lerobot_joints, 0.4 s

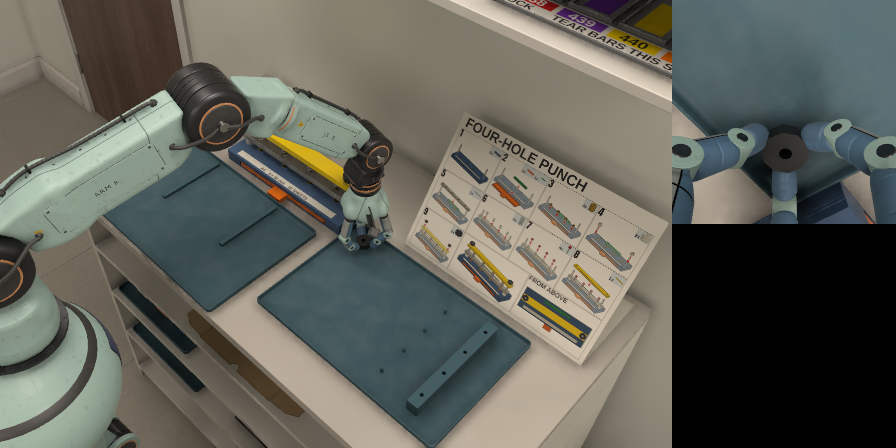R joints 13 63 64 1 48 -128, 620 -152 23, 0 -1 -100, -40 91 -1, 25, tips 0 -20 147, 19 11 146, -17 10 146. Torso joints 319. Base. Camera -128 -815 1125, 49 48 -73, 70 -71 0
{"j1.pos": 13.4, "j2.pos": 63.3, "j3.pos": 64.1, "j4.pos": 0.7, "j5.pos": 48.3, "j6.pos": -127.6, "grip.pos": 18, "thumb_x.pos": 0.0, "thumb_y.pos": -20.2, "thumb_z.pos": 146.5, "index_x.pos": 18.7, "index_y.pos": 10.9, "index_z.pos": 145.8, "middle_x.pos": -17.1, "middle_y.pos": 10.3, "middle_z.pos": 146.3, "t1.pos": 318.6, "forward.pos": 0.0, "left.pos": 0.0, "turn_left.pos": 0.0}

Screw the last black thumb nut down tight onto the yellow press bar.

{"j1.pos": 11.3, "j2.pos": 55.8, "j3.pos": 75.2, "j4.pos": 1.0, "j5.pos": 45.0, "j6.pos": -133.6, "grip.pos": 7, "thumb_x.pos": 0.0, "thumb_y.pos": -11.3, "thumb_z.pos": 142.6, "index_x.pos": 7.5, "index_y.pos": 4.6, "index_z.pos": 140.3, "middle_x.pos": -6.0, "middle_y.pos": 4.0, "middle_z.pos": 140.7, "t1.pos": 318.7, "forward.pos": 0.0, "left.pos": -0.1, "turn_left.pos": 0.0}
